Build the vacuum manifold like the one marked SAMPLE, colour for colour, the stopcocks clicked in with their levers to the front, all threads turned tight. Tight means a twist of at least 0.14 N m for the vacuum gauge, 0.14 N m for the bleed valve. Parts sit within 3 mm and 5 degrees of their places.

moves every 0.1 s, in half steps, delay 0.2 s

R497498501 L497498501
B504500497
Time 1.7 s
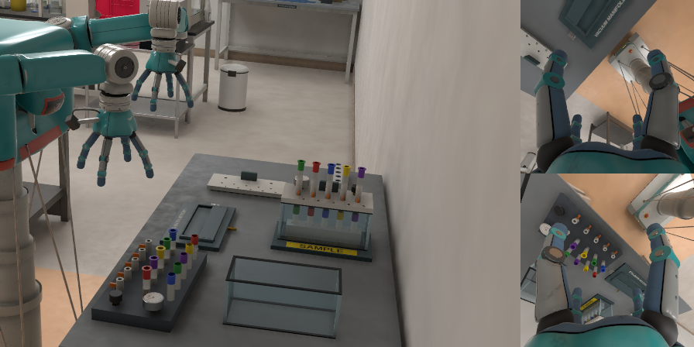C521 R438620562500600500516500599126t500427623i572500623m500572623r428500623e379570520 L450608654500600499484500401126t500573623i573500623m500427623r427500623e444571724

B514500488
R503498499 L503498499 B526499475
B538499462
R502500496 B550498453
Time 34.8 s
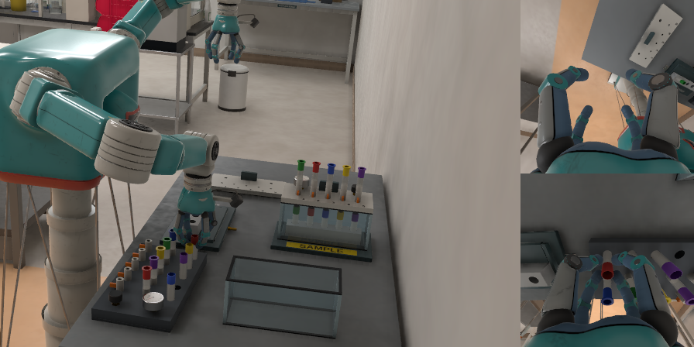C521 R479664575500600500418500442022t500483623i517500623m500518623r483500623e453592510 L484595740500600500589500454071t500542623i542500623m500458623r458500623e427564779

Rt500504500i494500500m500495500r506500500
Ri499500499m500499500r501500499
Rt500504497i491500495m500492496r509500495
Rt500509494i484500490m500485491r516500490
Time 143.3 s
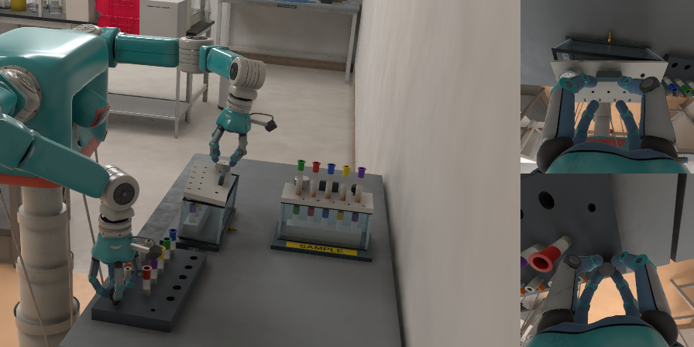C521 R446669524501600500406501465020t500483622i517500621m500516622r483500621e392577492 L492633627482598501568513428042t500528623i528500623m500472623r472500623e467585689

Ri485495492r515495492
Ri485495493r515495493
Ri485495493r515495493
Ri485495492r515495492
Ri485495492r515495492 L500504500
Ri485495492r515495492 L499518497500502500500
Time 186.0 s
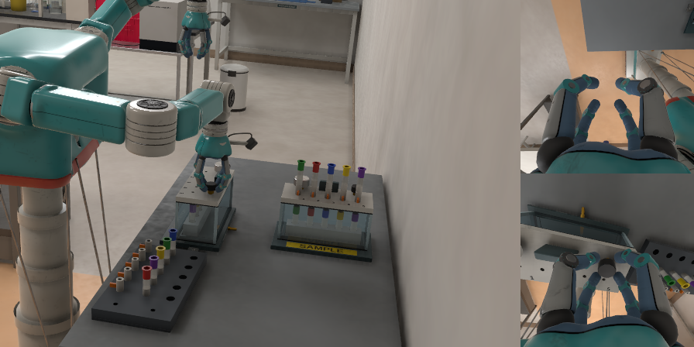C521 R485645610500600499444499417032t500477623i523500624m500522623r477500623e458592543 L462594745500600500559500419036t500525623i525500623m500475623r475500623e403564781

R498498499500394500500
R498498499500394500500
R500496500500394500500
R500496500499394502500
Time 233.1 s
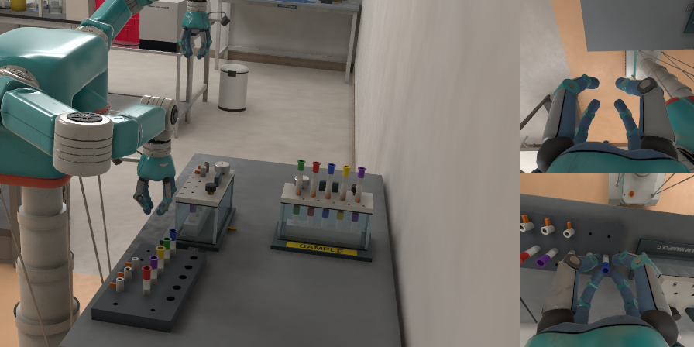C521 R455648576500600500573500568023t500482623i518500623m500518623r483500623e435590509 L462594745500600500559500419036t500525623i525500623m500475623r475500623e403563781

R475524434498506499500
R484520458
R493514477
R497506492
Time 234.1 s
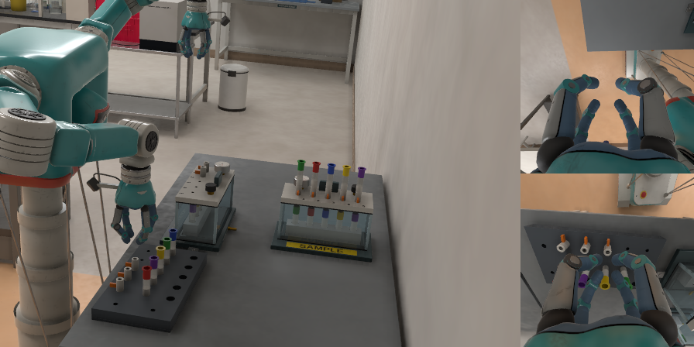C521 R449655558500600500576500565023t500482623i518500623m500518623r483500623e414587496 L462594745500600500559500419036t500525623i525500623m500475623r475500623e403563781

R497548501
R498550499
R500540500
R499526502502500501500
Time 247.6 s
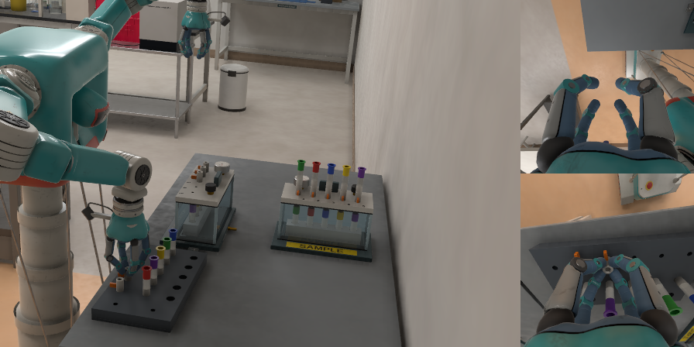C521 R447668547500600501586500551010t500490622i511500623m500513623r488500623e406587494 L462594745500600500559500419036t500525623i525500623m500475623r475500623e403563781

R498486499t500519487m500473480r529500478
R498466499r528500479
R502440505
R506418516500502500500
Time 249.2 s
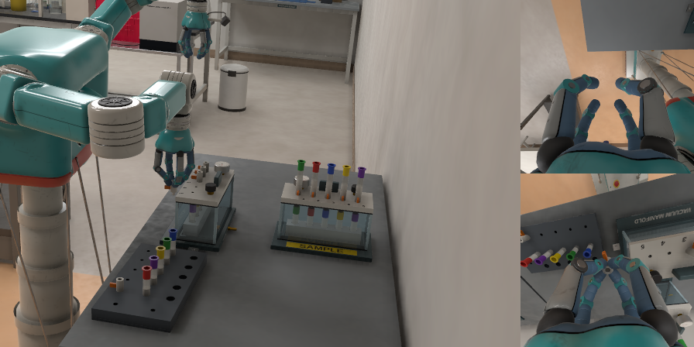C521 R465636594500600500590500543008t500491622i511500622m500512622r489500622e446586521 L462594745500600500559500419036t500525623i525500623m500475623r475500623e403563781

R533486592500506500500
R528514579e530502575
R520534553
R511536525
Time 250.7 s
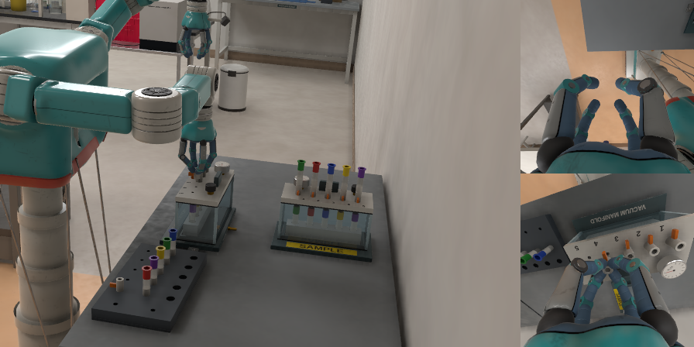C521 R475639619500600500592500539008t500491622i511500622m500512622r489500622e460587548 L462594745500600500559500419036t500525623i525500623m500475623r475500623e403564781

R498510499
R498510499
R498508499
R497508501
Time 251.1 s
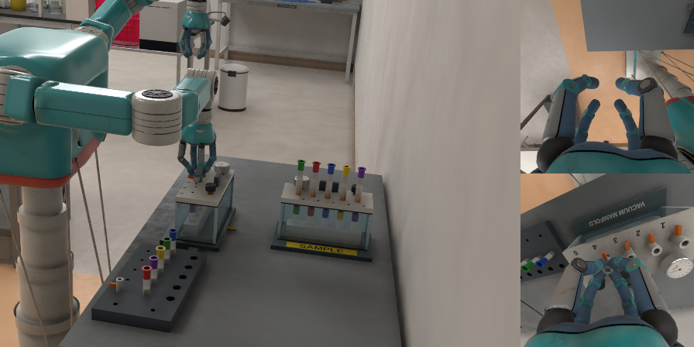C521 R475641620499600500595501532008t500491622i511500622m500512622r489500622e460588548 L462594745500600500559500419036t500525623i525500623m500475623r475500623e403564781

R497510501
R498510499
R498510499
R498510499
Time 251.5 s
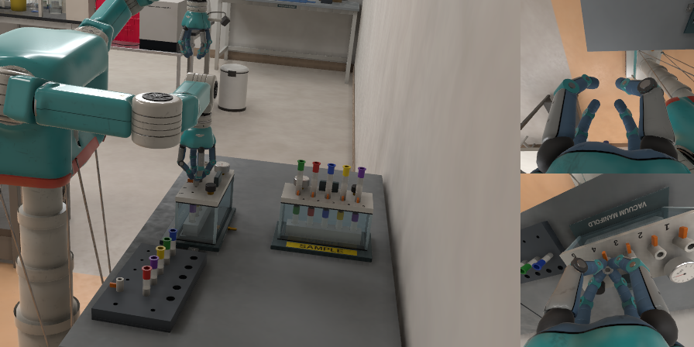C521 R475643620499600500595501532008t500491622i511500622m500512622r489500622e460590548 L462594745500600500559500419036t500525623i525500623m500475623r475500623e403564781

R498514499
R498518499
R498522499
R498526499
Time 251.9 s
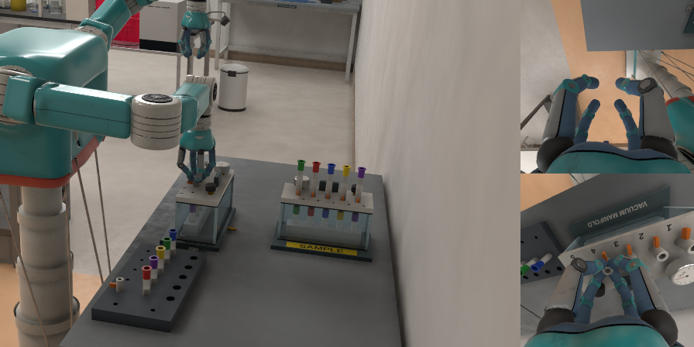C521 R475644620500600500595500532007t500491622i510500622m500512621r489500622e460590548 L462594745500600500559500419036t500525623i525500623m500475623r475500623e403564781

R501530498
R502498501500500500500
R500498500
hold
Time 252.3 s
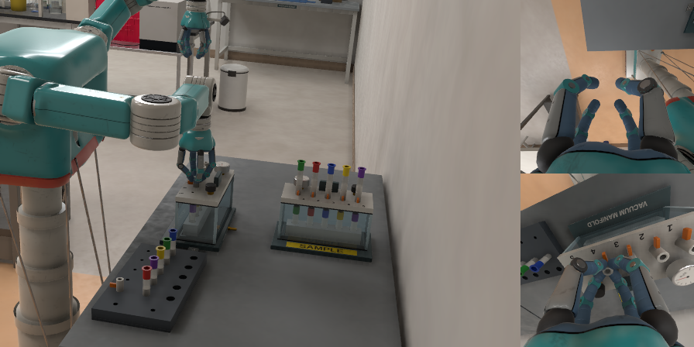C521 R475645620500600500595500532007t500491621i510500622m500512621r489500622e460591548 L461594745500600500559500419036t500525623i525500623m500475623r475500623e403564781

hold
hold
hold
R498498499499500502500
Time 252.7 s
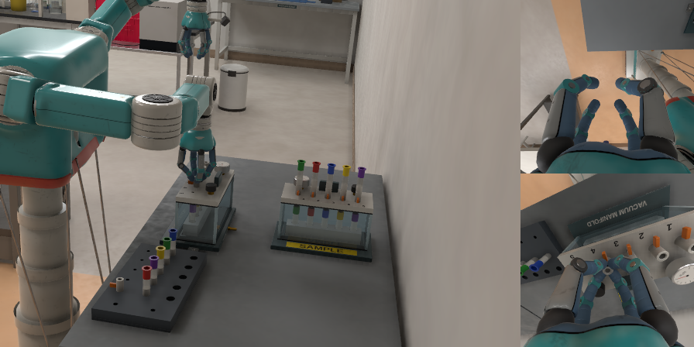C521 R475644620501600500595499532008t500491622i510500622m500512621r489500622e460590548 L462594745500600500559500419036t500525623i525500623m500475623r475500623e403564781

R498494499
hold
hold
hold
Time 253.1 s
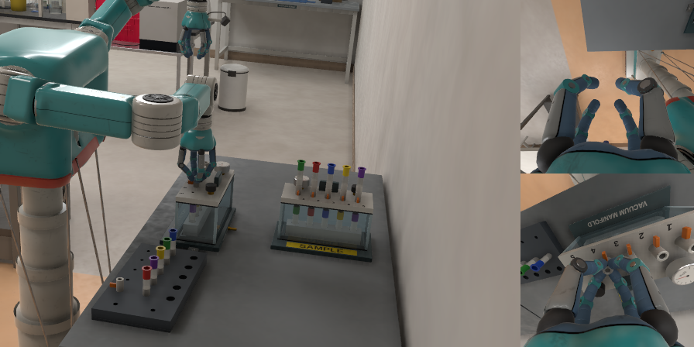C521 R475644620499600500595501532008t500491622i510500622m500512621r489500622e460590548 L462594745500600500559500419036t500525623i525500623m500475623r475500623e403564781

Rt500510494i485500491m500485492r516500491
Rt500500499i499500500m500499500r501500500
Rt500499500i501500500m500501500r499500500
Rt500498500i502500500m500502500r498500500
Rt500497500i503500499m500503499r497500499
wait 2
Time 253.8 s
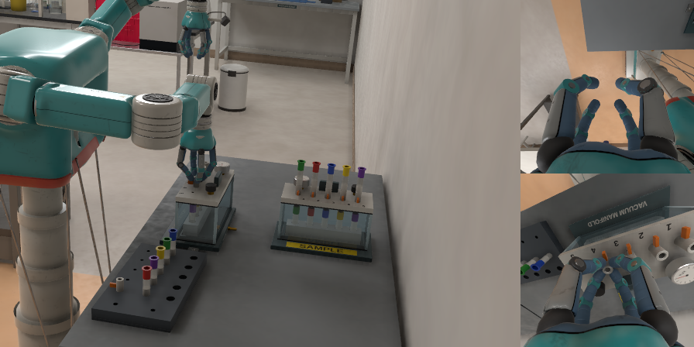C521 R475644620500600500595500532012t500488622i513500623m500514622r487500623e460590548 L462594745500600500559500419036t500525623i525500623m500475623r475500623e403564781

Rt500497500i503500500m500501500r497500500
R498486499t500497501i503500501m500501501r497500501
R499468497t500497501m500502501
R494456484t500498501
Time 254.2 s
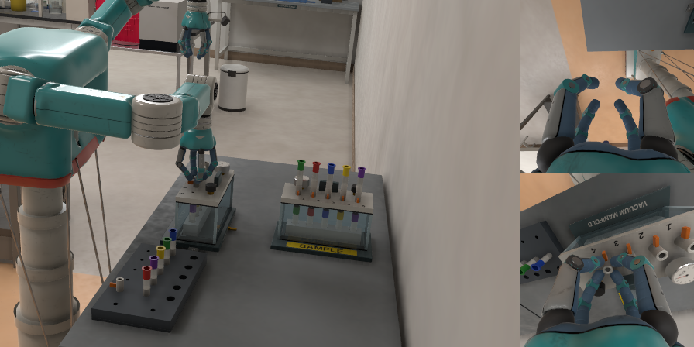C521 R475644620500600500595500532018t500485622i516500622m500516622r484500622e460590548 L462594745500600500559500419036t500525623i525500623m500475623r475500623e403564781

R484454462i501500501m500501501
R475468438r499500500
R468494415500502500500
R463514402
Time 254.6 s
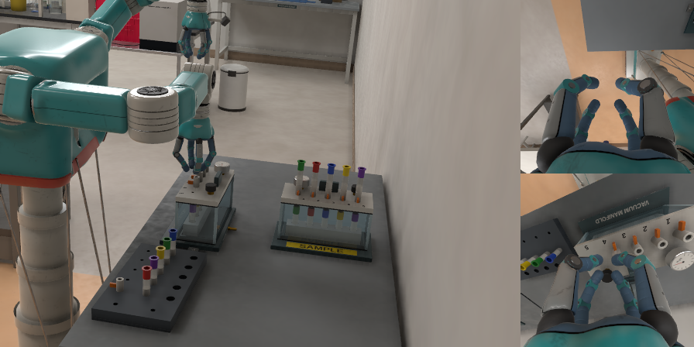C521 R473636614500600500595500532022t500482623i518500623m500518623r483500623e458586544 L462594745500600500559500419036t500525623i525500623m500475623r475500623e403564781

R461522397
R460522399
R462522399
R462522399500502500500
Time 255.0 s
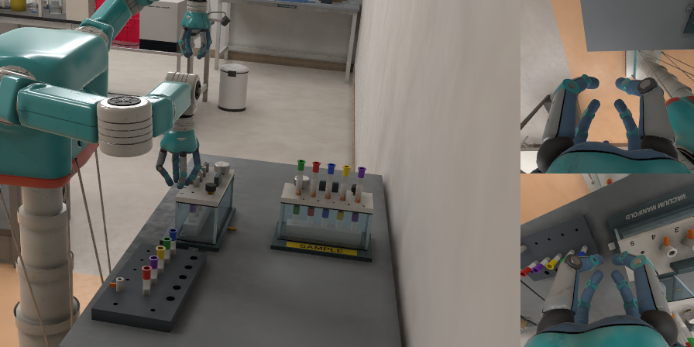C521 R466639593500600500595500531022t500482623i518500623m500518623r482500623e449586525 L462594745500600500559500419036t500525623i525500623m500475623r475500623e403564781

R462524399
R462524399
R462522399
R462520399
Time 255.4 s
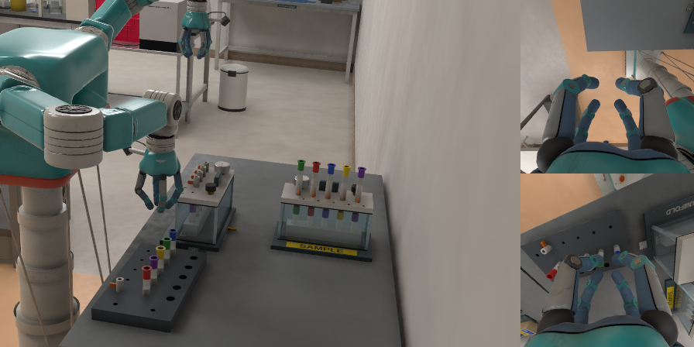C521 R458644572500600500595500530022t500482623i518500623m500518623r482500623e431586507 L462594745500600500559500419036t500525623i525500623m500475623r475500623e403564781

R462522399500502500500
R465522403
R466524410
R474524427
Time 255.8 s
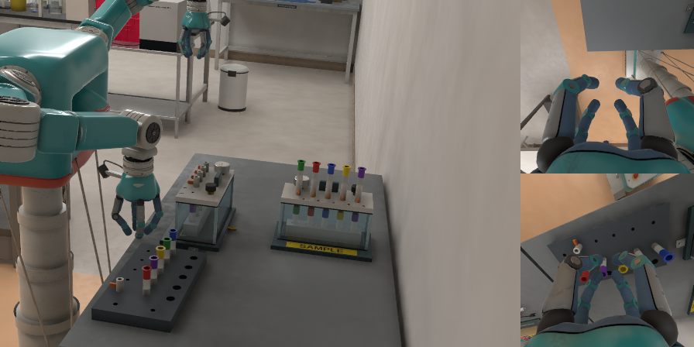C521 R450650550500600500596499529022t500482623i518500623m500518623r482500623e408581495 L462594745500600500559500419036t500525623i525500623m500475623r475500623e403564781

R482522452
R491514476
R497506492
R500500500498502499500
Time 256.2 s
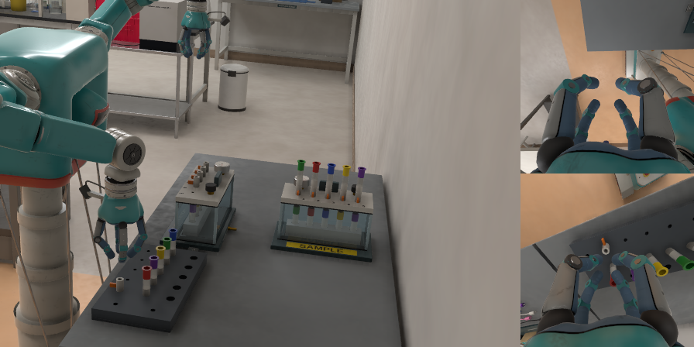C521 R445655536500600500596500529022t500482623i518500623m500518623r482500623e394575493 L462594745500600500559500419036t500525623i525500623m500475623r475500623e403564781

R499498502
hold
hold
R499514502
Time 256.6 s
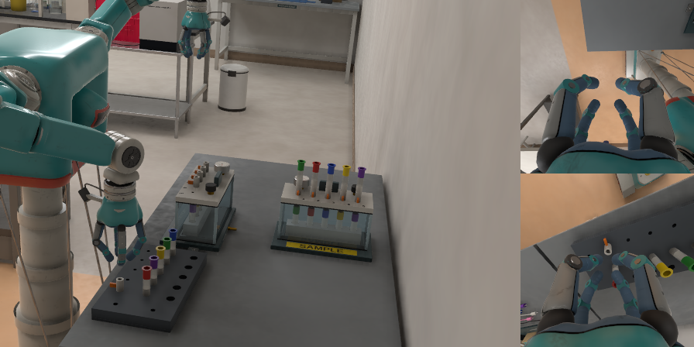C521 R445656536501600500596499528022t500482623i518500623m500518623r482500623e393575492 L462594745500600500559500419036t500525623i525500623m500475623r475500623e403564781

R498534504501502503500
R497548501
R498550499500502500500e520520500
R497540501e515516500
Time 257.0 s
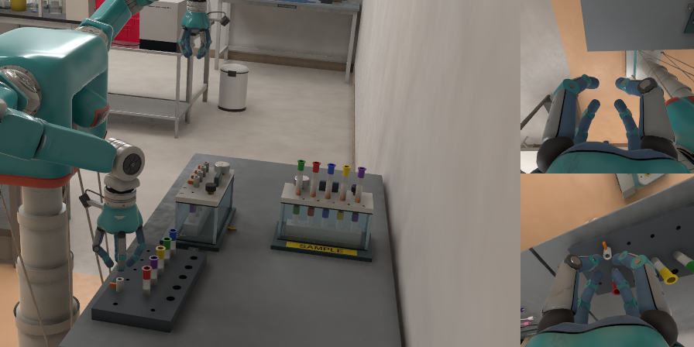C521 R445660537499600500596500528022t500482623i518500623m500518623r482500623e395577492 L462594745500600500559500419036t500525623i525500623m500475623r475500623e403564781

R499524502
R498512499
hold
R500498500
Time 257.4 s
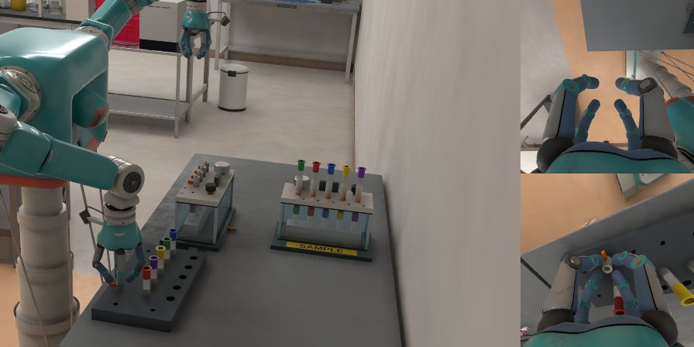C521 R445668537500600500596500527022t500482623i518500623m500518623r482500623e398581492 L462594745500600500559500419036t500525623i525500623m500475623r475500623e403564781

hold
Rt500504500i495500500m500496500r504500500
Rt500505500m500495500r505500500
Rt500505500i494500500m500495500
Rt500505500i494500500m500495500r505500500
Rt500505500i494500500m500495500r505500500
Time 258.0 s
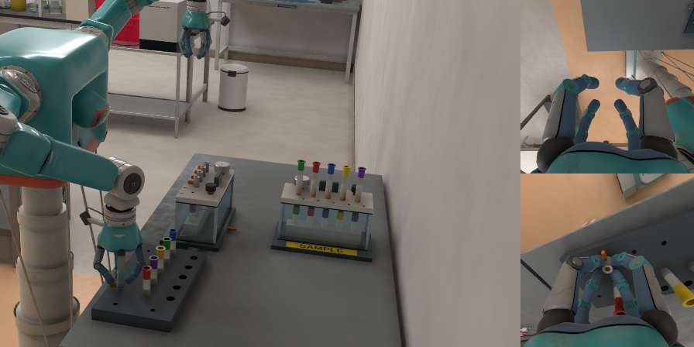C521 R445669536500600500596500527017t500485623i515500624m500516623r484500623e398582492 L462594745500600500559500419036t500525623i525500623m500475623r475500623e403564781

Rt500501500m500498500r505500500
Rt500505497i492500495m500492495r507500496
Rt500513491i480500486m500480487r519500487
Rt500521486i471500477m500471478r528500478
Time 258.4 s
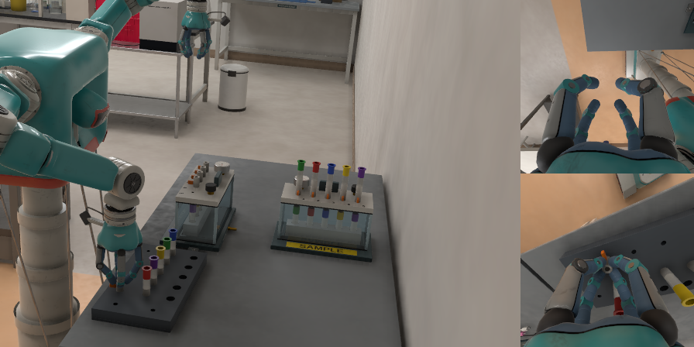C521 R445668537500600500596500527011t500488624i512500625m500513624r487500624e398582492 L462594745500600500559500419036t500525623i525500623m500475623r475500623e403564781

Rt500521485i470500476m500470477r529500477
R497494501t500520486i471500477m500471478r528500478
R500478500r528500479
R502456501
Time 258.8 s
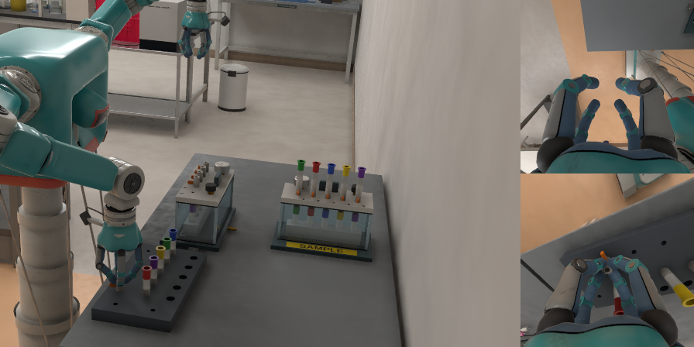C521 R445669536500600500596500527008t500490622i510500623m500511622r489500622e398582492 L462594745500600500559500419036t500525623i525500623m500475623r475500623e403564781

R502432510
R507418523
R517422545
R525434566
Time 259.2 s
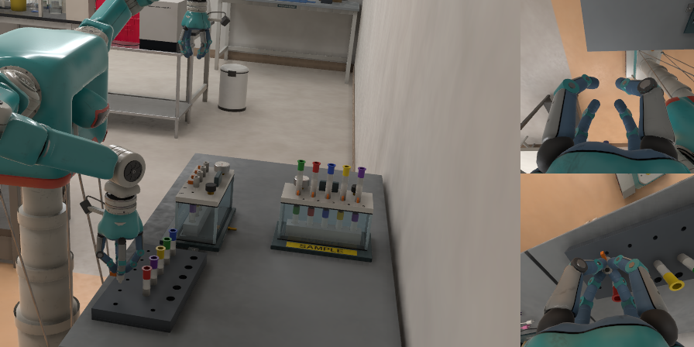C521 R446660537500600500596500527008t500490622i510500623m500511622r489500622e396578492 L462594745500600500559500419036t500525623i525500623m500475623r475500623e403564781

R531448582
R536460591
R537464593500502500500
R536466591e600516545
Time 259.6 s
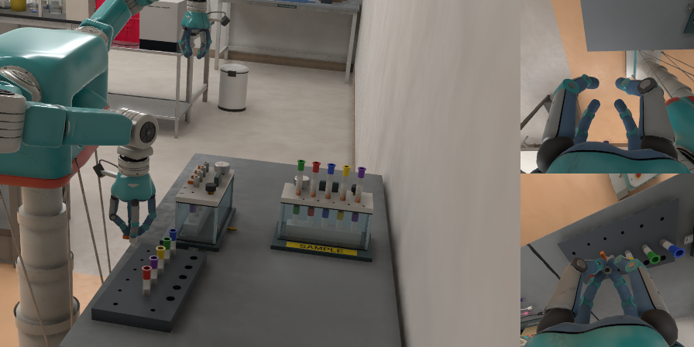C521 R450646550500600500596500527008t500490622i510500623m500511622r489500622e406578495 L462594745500600500559500419036t500525623i525500623m500475623r475500623e403564781

R535466593e599506558
R535466593
R535464593
R535462593
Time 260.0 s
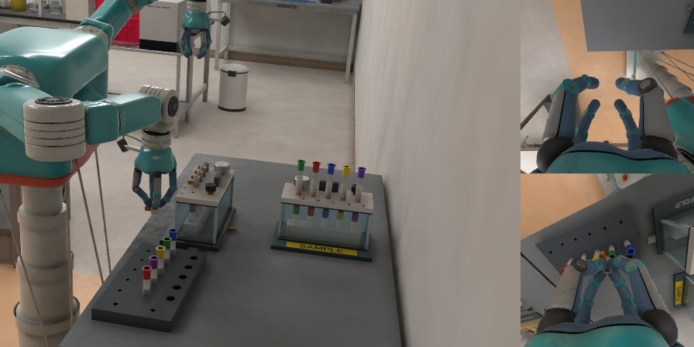C521 R458639570500600500596500526008t500490622i510500623m500511622r489500622e428582504 L462594745500600500559500419036t500525623i525500623m500475623r475500623e403563781

R535466593
R535468593501500498500
R535474593
R533486587
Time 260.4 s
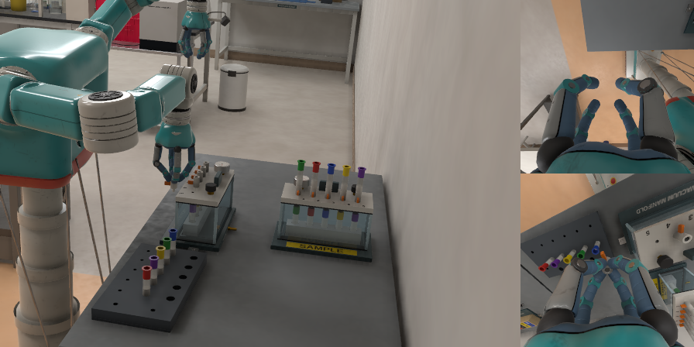C521 R466632590500600500596501526008t500490622i510500623m500511622r489500622e445582521 L462594745500600500559500419036t500525623i525500623m500475623r475500623e403564781

R526518569
R515548544
R506552520e509524515
R500536504
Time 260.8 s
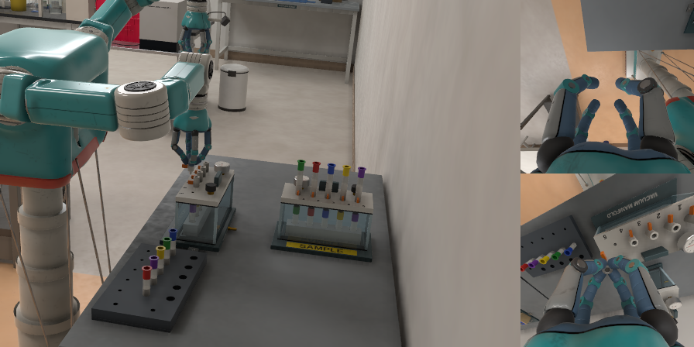C521 R473630608500600500596500526008t500490622i510500623m500511622r489500622e456583538 L462594745500600500559500419036t500525623i525500623m500475623r475500623e403564781

R500516500
R498504499
hold
hold
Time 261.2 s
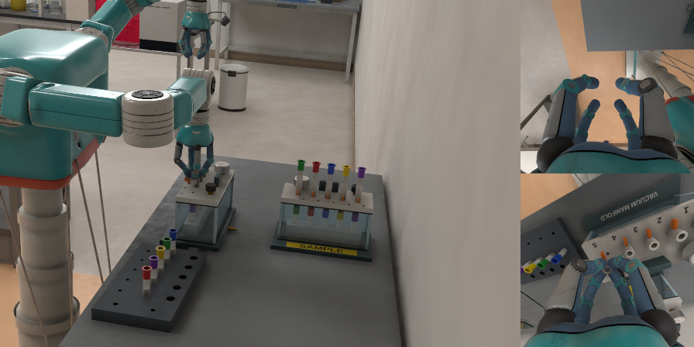C521 R474639611500600500596500526008t500490622i510500623m500511622r489500622e457586540 L462594745500600500559500419036t500525623i525500623m500475623r475500623e403564781

hold
R497500501500502500500
R497504501500504500500
R497506501500504500500
R497508501
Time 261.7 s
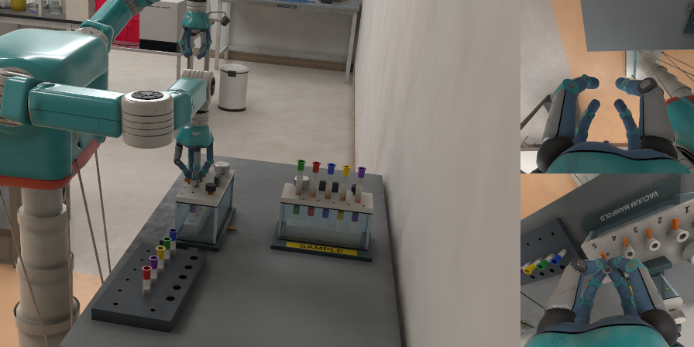C521 R474639611500600500597500525008t500490622i510500623m500511622r489500622e457587540 L462594745500600500559500419036t500525623i525500623m500475623r475500623e403564781

R497510501
R497510501
R498508499
R498508499
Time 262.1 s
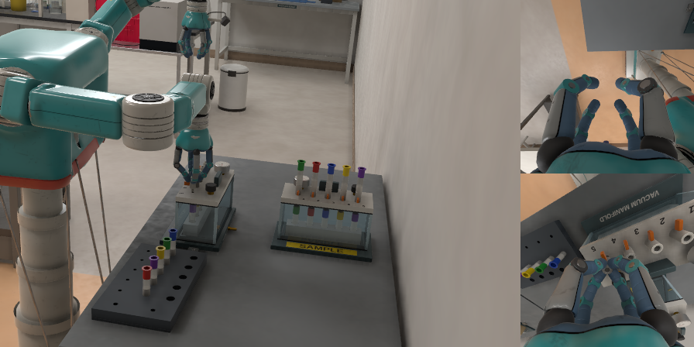C521 R473642611500600500597500524008t500490622i510500623m500511622r489500622e457588540 L462594745500600500559500419036t500525623i525500623m500475623r475500623e403564781

R498510499
R498510499
R498510499
R498512499
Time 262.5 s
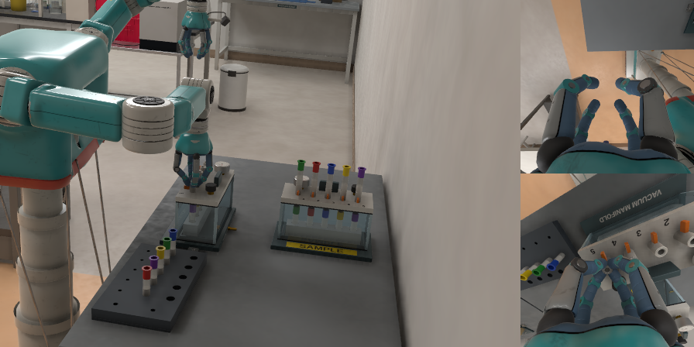C521 R474644611500600500597500524007t500490622i510500623m500511622r489500622e457589540 L462594745500600500559500419036t500525623i525500623m500475623r475500623e403564781

R498516499
R498522499
R498526499
R499530497
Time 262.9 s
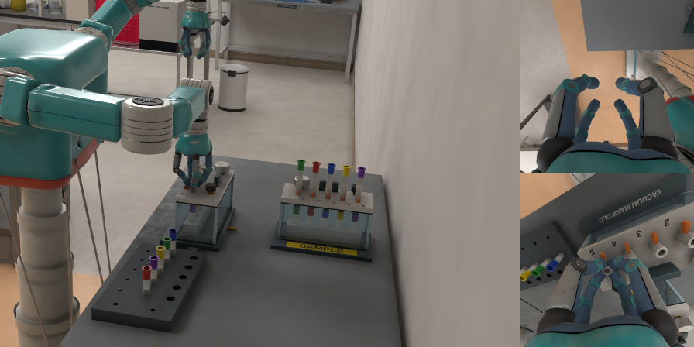C521 R473644611501600500597499524007t500490622i510500622m500511622r489500622e457590540 L462594745500600500559500419036t500525623i525500623m500475623r475500623e403564781

R502498501500500500500
R500498500499500502500
hold
hold
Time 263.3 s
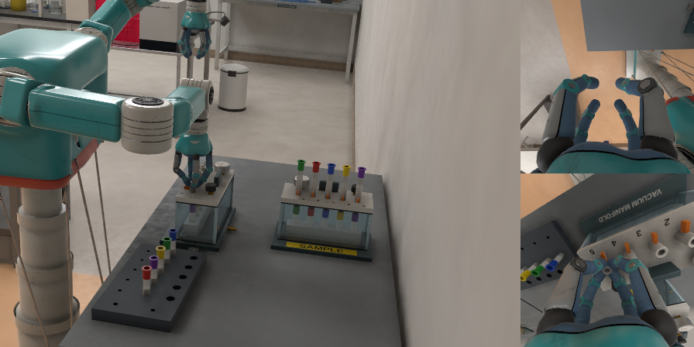C521 R474644611501600500597499524008t500490622i510500622m500511622r489500622e457590540 L462594745500600500559500419036t500525623i525500623m500475623r475500623e403564781

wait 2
R496500498
R496498498
R498494499
hold
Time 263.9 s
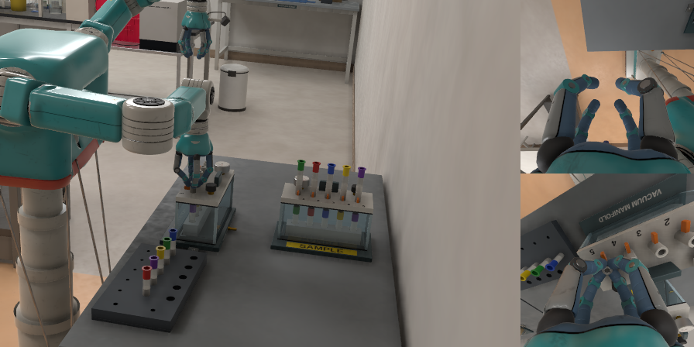C521 R474644611500600500597500524008t500490622i510500622m500511622r489500622e457590540 L462594745500600500559500419036t500525623i525500623m500475623r475500623e403564781

hold
Rt500516490i477500484m500477485r522500485
Rt500506497i492500496m500492496r508500496
Rt500499500i501500500m500501500r499500500
Rt500498500i502500500m500502500r498500500
Rt500497500i503500500m500503500r497500500
Rt500496499i503500499m500503499r497500499
Rt500492500i509500500m500507500r493500500
hold
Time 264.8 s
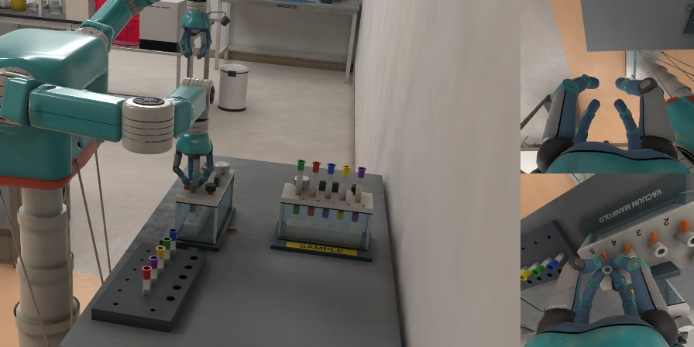C521 R474644611500600500597500524013t500487622i513500623m500514623r486500623e457589540 L462594745500600500559500419036t500525623i525500623m500475623r475500623e403564781

Rt500495501
Rm500503501r497500501
R497494501
R498480499t500499500
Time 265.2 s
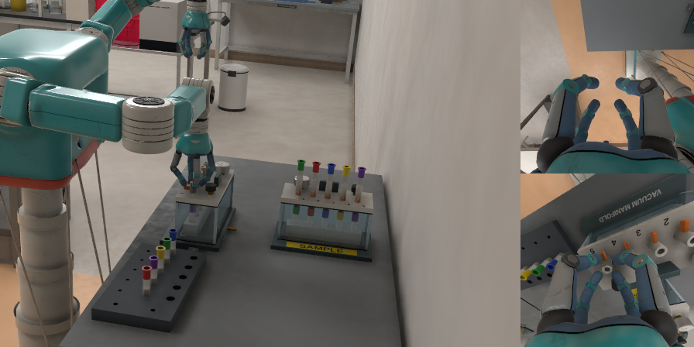C521 R474644611500600500597500524027t500480622i520500623m500520623r480500623e457589540 L462594745500600500559500419036t500525623i525500623m500475623r475500623e403564781

R498464495
R495456478500496500500
R488462457500490500500
R482486433500484500500
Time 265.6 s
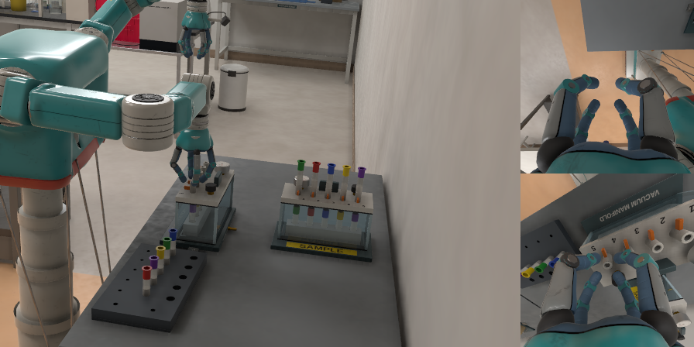C521 R474640610500600500597500524029t500479623i522500623m500521623r479500623e457587539 L462594745500600500559500419036t500525623i525500623m500475623r475500623e403564781

R480512414499480502500
R478528407499478502500
R480536408500478500500
R479538410500478500500
